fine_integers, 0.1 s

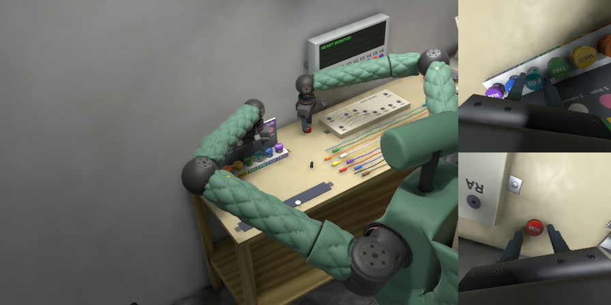R 788 -363 33, 0 0 -100, -34 94 0, 51. L 796 -58 62, 0 0 -100, 80 60 0, 37. Base. Camera -366 1003 1279, 63 -49 -61, -68 -72 -12
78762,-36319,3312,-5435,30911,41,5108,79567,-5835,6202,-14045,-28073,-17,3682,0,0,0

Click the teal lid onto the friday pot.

78713,-36278,3086,-5434,30910,40,5108,79565,-5883,5908,-14046,-28086,-9,2610,0,4,-1
